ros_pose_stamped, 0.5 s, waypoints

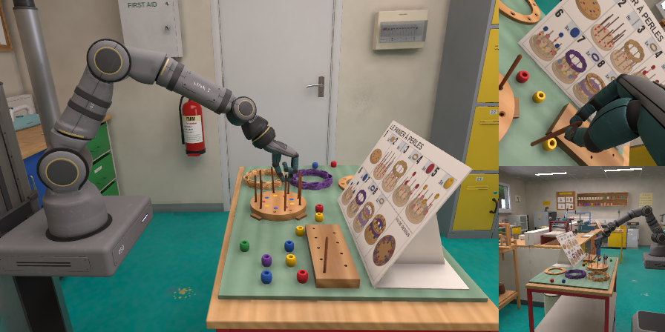R 574 132 163, 4 -1 -100, 100 1 4, 0, tips 12 31 104, 14 46 105, 5 37 57. Base. Camera 539 -707 495, -7 94 -33, 100 6 -3
pose: {position: {x: 0.5736, y: 0.1321, z: 0.1626}, orientation: {x: 0.703, y: 0.711, z: 0.008, w: 0.019}}
gripper: {position: 0.0000}
thumb: {thumb_x: 0.0124, thumb_y: 0.0307, thumb_z: 0.1040}
index: {index_x: 0.0141, index_y: 0.0457, index_z: 0.1053}
middle: {middle_x: 0.0054, middle_y: 0.0367, middle_z: 0.0574}
base: {forward: 0.0000, left: 0.0000, turn_left: 0.000}

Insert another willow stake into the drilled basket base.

pose: {position: {x: 0.5420, y: 0.1846, z: 0.1609}, orientation: {x: 0.703, y: 0.711, z: 0.006, w: 0.022}}
gripper: {position: 0.0007}
thumb: {thumb_x: 0.0128, thumb_y: 0.0338, thumb_z: 0.1032}
index: {index_x: 0.0146, index_y: 0.0419, index_z: 0.1042}
middle: {middle_x: 0.0054, middle_y: 0.0366, middle_z: 0.0575}
base: {forward: 0.0002, left: -0.0004, turn_left: 0.000}
